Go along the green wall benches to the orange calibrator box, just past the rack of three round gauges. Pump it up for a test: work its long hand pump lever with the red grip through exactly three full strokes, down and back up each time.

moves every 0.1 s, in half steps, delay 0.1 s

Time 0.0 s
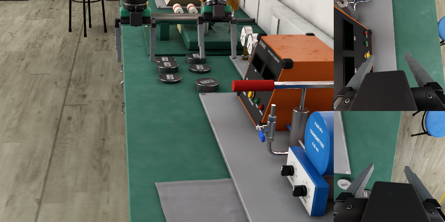C523 R479608597500600500400500490080e457504634 L538607603504588452400500490080e530522685

hold
R497500499 L500496491494496506500
R493500495500502500500 L500492475485488515500
R484500488499506498500 L501482456475476525500
R475500480497510499500 L503474441465466536500
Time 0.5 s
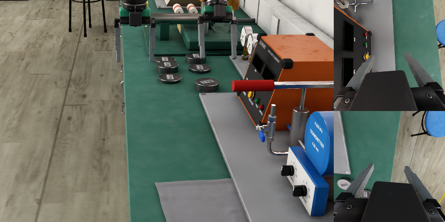C523 R478608597500600500400500491080e456504634 L538606600502585447401493485080e530522684

R464500472496514497500 L507468430458460540500
R455500465495518498500 L508464424455456543500
R445500460495520498500 L510462423457454542500
R440498458495522498500 L511460425459452541500
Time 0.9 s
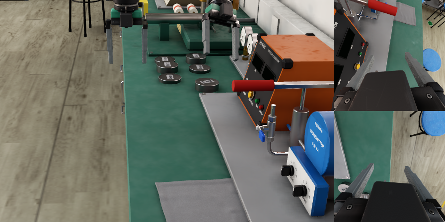C523 R472608591501600497400501500080e452504633 L539601588498570428412465468080e531522681

R434498457492522498500 L512460427461450538500
R430498457492524498500 L513460429466446537500
R428498462492524498500 L512462431471444534500
R435498465493522499500e466504496 L514464439478448531500e491492450
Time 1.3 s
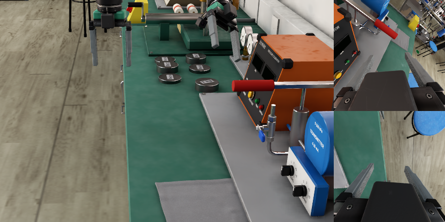C523 R461608584502600493401503513080e445505631 L541594576508554416434440455080e531521674

R440498471495520498500e469510501 L512470448485452527500
R443500477496518500500e468518509 L513474454490450526500
R441498476495518498500e470510503 L512470448492444530500
R438496475493518499500 L511464441496438534500
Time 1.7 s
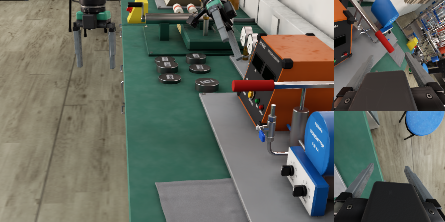C523 R451607580502599490403505524080e440506631 L543589567524550417458428445080e529519666

R440496479493518499500 L511460439498434538500
R449498483496516500500 L510462444503438537500
R462500489 L507468455503448535500
R475500491498508501500 L503476469505462525500
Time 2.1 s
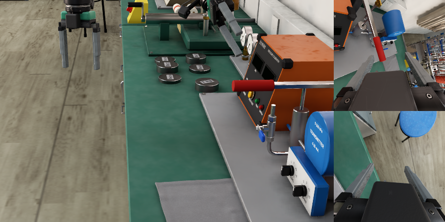C523 R443607577502599487406506532080e436507631 L545583558541556428494423437080e525514653

R486500496 L502486483504476516500
L500492491
hold
L500500500500500500500
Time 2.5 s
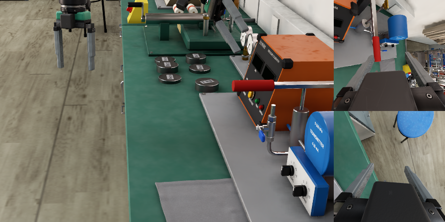C523 R441607576501599486406506534080e435506631 L545581556544560433506424436080e524512648

L500500500
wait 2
R500504500e500506504
R500506500e500510504
R500510500e499514503
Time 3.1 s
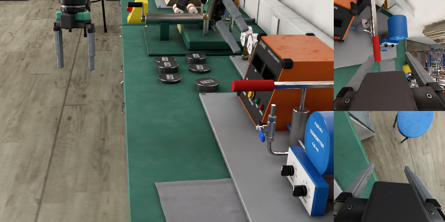C523 R441607576501599486406506534080e435507631 L545581556544560433506424436080e525513649

R500514500e499514503 L500498500e502520512
R500518500e500518500 Le502524512
R500522500e500522500 Le502530515
R500526500e500526500 Le503534517
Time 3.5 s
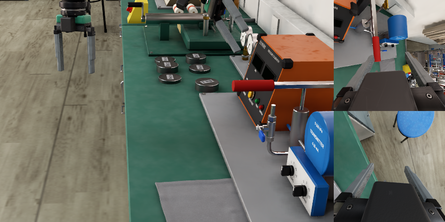C523 R441610576501599486406506534080e435510631 L545581556544560433506424436080e525516651

R500528500e500530500 Le503538517
R500532500e498532501 Le503540517
R500534500e498536501 Le502542515
R500538500e500540500 Le502546515
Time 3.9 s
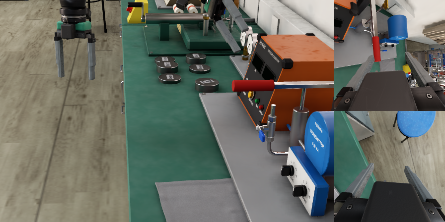C523 R441615576501599486406506534080e435515631 L545581556544560433506424436080e525523654

R500542500e500542500 Le503548514
R500544500e500546500 Le502550512
R500548500e500548500 Le501552511
R500550500e500550500 Le500554509
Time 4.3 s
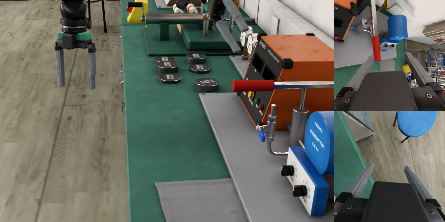C523 R441622576501599486406506534080e435522631 L545581556544560433506424436080e526531656

R500552500e500554500 L502498499e501556506
R499554498e500554500 Le501556506
R499556498e500556500 Le499558503
R500558500e500558500 Le500558500
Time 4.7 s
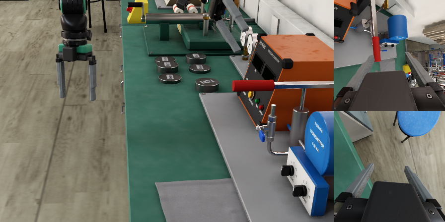C523 R441631576501599486406506534080e435531631 L545581556544560433506424436080e526540657

R500558500e499556498 Le499556498
R500560500e501550493 Le498554497
R500560500e500546488 Le499554494
R500562500e501540481 Le499552494
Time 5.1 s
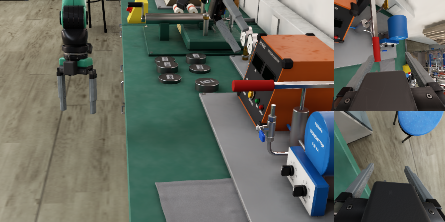C523 R441640576501599486406506534080e435539630 L545581556544560433506424436080e526549657

R502562499e503532473 Le498552492
R500560500e502536478 Le499550489
R500558500e502540483 Le498550488
R500558500e501548493 Le497548486
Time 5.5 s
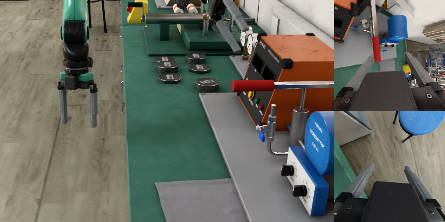C523 R441650576501599486406506534080e436545627 L545580556544560433506424436080e525557655

R499556498e499556498 Le496550484
R500558500e499556498 L500500500e497548483
R500558500e500558500 Le496548481
R500558500e500558500 Le495546480
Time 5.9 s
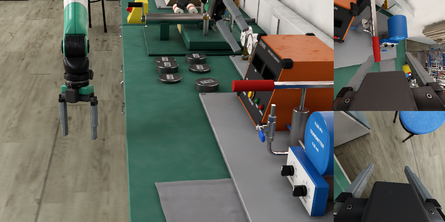C523 R441660576501599486406506534080e436554626 L545580556544560433506424436080e525565653

R502558499e500558500 Le497546479
R500558500e499560503 Le496544477
R500556500e499564507 Le495544475
R500554500e498568513 Le495542475
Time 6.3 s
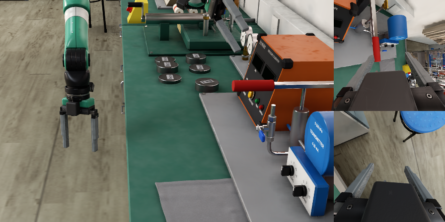C523 R441669576501599486406506534080e436564627 L545581556544560433506424436080e525573649

R500552500e498572517 Le495540475
R500550500e498574522 L500502500e494538473
R500548500e498576524 Le496538472
R500544500e497570520 Le494534473
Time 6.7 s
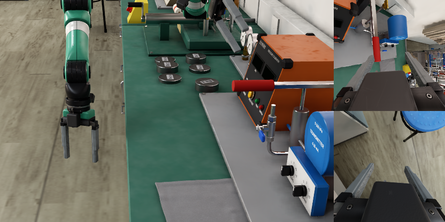C523 R441677576501599486406506534080e435576630 L545581556544560433506424436080e524579645

R500542500e498558513 Le495530475
R500538500e498544505 Le496524477
R500536500e500536500 Le496522481
R500534500e500532500 Le497518483
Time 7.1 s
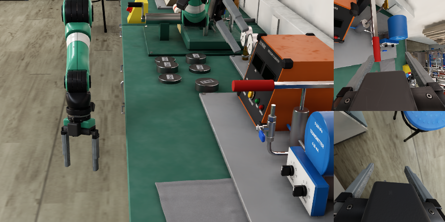C523 R441684576501599486406506534080e435584631 L545581556544560433506424436080e523584641

R500530500e500530500 Le497518486
R500526500e500526500 Le497514486
R500522500e500522500
R500518500e500518500 L500502500
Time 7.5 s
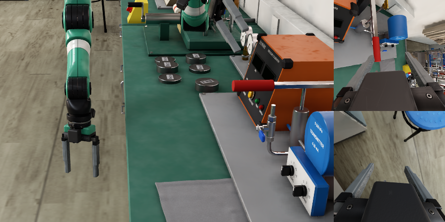C523 R441688576501599486406506534080e435589631 L545581556544560433506424436080e523586638

R500514500e500514500
R500510500e500510500
R500508500e500506500
Re500504500
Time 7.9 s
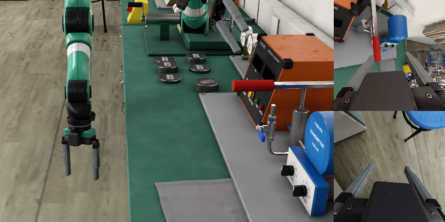C523 R441690576501599486406506534080e435590631 L545581556544560433506424436080e523587637

hold
hold
hold
L500534496
L503568489
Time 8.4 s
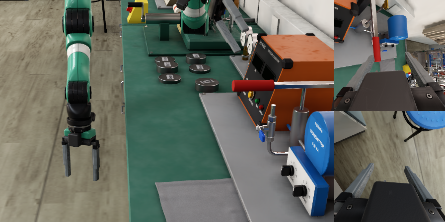C523 R441690576501599486406506534080e435591631 L545582555544560433506424436080e523588637

L507602480
L516614471498500501488
L526612453498502501500
L534602442498502501477
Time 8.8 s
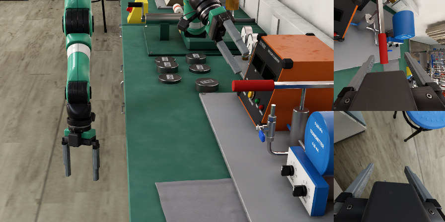C523 R441690576501599486406506534080e435591631 L547599551544560433506424436068e525593643

L534580442
R500500500 L528556452498502501485
L520534466
L513520479
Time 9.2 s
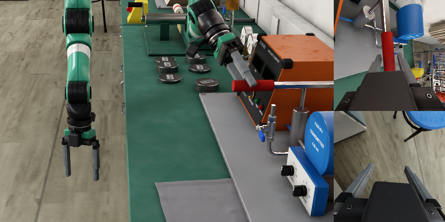C523 R441690576501599486406506534080e435591631 L552610543543560432506423436040e528592642

L508508489500500500500
hold
hold
L500500500500500500460
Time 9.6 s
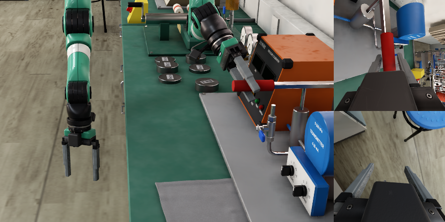C523 R441690576501599486406506534080e435591631 L553611541543560432506423436040e528591641

hold
hold
hold
hold
hold
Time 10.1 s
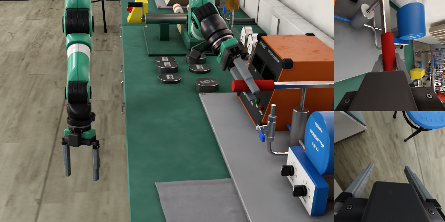C523 R441691576501599486406506534080e435591631 L553611541543560432506423436027e528591641

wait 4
L501498497
hold
hold
hold
L503522498500500488500
L508548498501500474500
L515574498502500462500
L522584499503500457500
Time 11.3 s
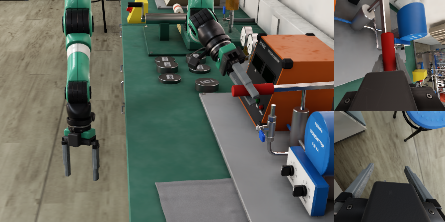C523 R441691577501599486406506534080e435591631 L554617542550555433497424435027e527592642

L527584499503500457500
L530580500504500459500
L525562500505502468500
L520544498504502479500
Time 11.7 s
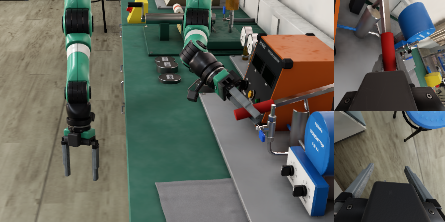C523 R441691576501599486406506534080e435591631 L558629542562542434480427435027e525592642

hold
hold
hold
L503506498502500499500
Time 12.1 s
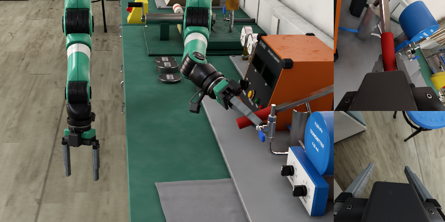C523 R441691576501599486406506534080e435591631 L559632542564540434476429434027e525591641

hold
hold
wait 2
L494478497501500513500
L482454496500500528500
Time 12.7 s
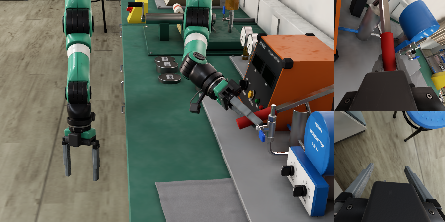C523 R441691576501599486406506534080e435591631 L559632542564540434476429434027e525591641

L475428496497500540500
L475416496496500546500
L479410496494500547500
L485412497493500545500
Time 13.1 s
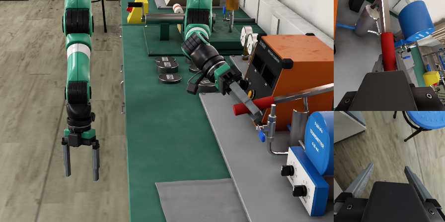C523 R441690576501599486406506534080e435591631 L555621542553553434492426434027e526592642

L491434496494500533500
L498466497
L503510498495498496500
L510546497498498476500
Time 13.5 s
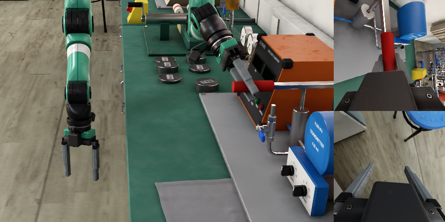C523 R441691576501599486406506534080e435591631 L553611541543561433505425435027e528591640

L517574497497498463500
L524586498501500456500
L531588499501500453500
L534584499502502455500
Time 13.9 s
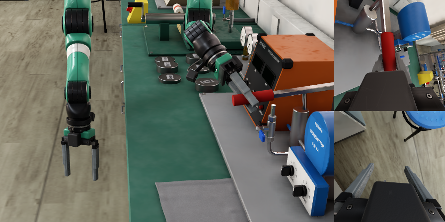C523 R440691577501599486406506534080e435591631 L555622542556550434489425434027e525592642

L527562499503502469500
hold
L501494497501502506500
L486460496500502525500
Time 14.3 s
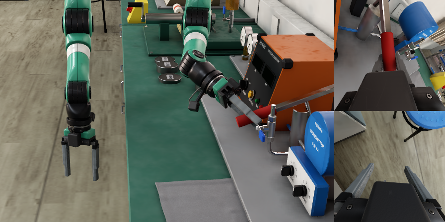C523 R441691576501599486406506534080e435591631 L559631542564540434477429434027e525591641

L479432496497500540500
L477416497496500546500
L482410496495500549500
L486412496493500545500
